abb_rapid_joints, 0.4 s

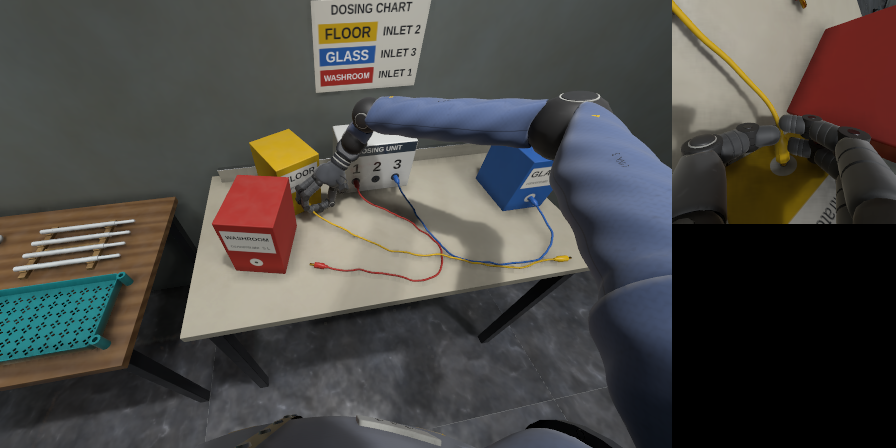R joints 86 24 -101 84 -55 32 40, 764 95 52, -34 56 -76, -33 69 65, 2, tips 0 -16 158, 15 3 161, -15 14 162. Torso joints 673. Base. Head 0 48. Camera 136 -4 686, 66 1 -75, 1 -100 0
MoveAbsJ [86.2,23.7,-100.6,84.0,-55.2,32.4,39.7], vmax, fine, tool0;
g_MoveTo 2.1;
Set_thumb [0.0,-15.8,158.3];
Set_index [15.2,3.2,160.7];
Set_middle [-15.2,14.3,161.7];
Set_torso [673.0];
Set_base [0.0,0.0,0.0];
Set_head [0.4,48.2];

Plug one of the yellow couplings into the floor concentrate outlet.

MoveAbsJ [86.6,22.3,-101.5,81.6,-54.6,33.6,39.3], vmax, fine, tool0;
g_MoveTo 0.0;
Set_thumb [0.0,-2.0,150.7];
Set_index [15.2,-7.5,153.5];
Set_middle [-15.2,-0.2,153.6];
Set_torso [674.5];
Set_head [0.4,48.1];
